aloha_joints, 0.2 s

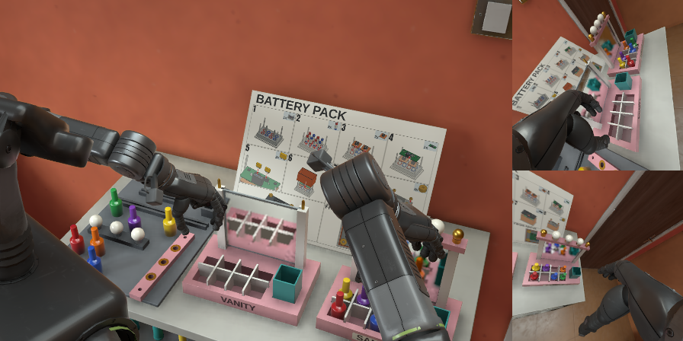R joints 105 63 -73 117 -107 98 -116, 459 -292 343, -1 0 -100, 97 -26 0, 96, tips 15 -12 123, 21 106 124, 4 106 125, -13 107 122, -28 104 102. L joints 90 54 -89 126 58 -62 50, 440 128 177, 4 -1 -100, -87 50 -4, 46, tips 15 -17 125, 24 -77 126, 6 -77 126, -10 -40 66, -22 -39 60. Torso joints 266. Camera -201 -626 1039, 59 55 -59, 68 -73 -1
[1.575, 0.944, -1.558, 2.205, 1.006, -1.087, 0.869, 0.47, 0.015, -0.017, 0.125, 0.024, -0.077, 0.126, 0.006, -0.077, 0.126, -0.010, -0.040, 0.066, -0.022, -0.039, 0.060, 1.841, 1.095, -1.282, 2.037, -1.875, 1.705, -2.023, 1.00, 0.015, -0.012, 0.123, 0.021, 0.106, 0.124, 0.004, 0.106, 0.125, -0.013, 0.107, 0.122, -0.028, 0.104, 0.102, 0.266]

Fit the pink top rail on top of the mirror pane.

[1.533, 1.072, -1.591, 2.200, 1.124, -0.916, 0.553, 0.48, 0.015, -0.016, 0.125, 0.024, -0.077, 0.126, 0.006, -0.077, 0.126, -0.010, -0.040, 0.066, -0.021, -0.039, 0.060, 1.841, 1.095, -1.282, 2.037, -1.875, 1.706, -2.022, 1.00, 0.015, -0.012, 0.123, 0.021, 0.106, 0.124, 0.004, 0.106, 0.125, -0.013, 0.107, 0.122, -0.028, 0.104, 0.102, 0.266]
